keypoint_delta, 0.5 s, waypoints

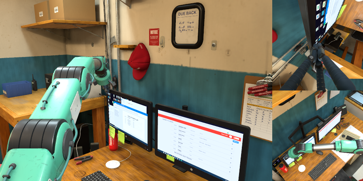R -204 341 1460, 4 72 69, 7 69 -72, 2. Camera 1599, 0 23 97, 100 1 0

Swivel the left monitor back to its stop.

R502501506501502498501496504
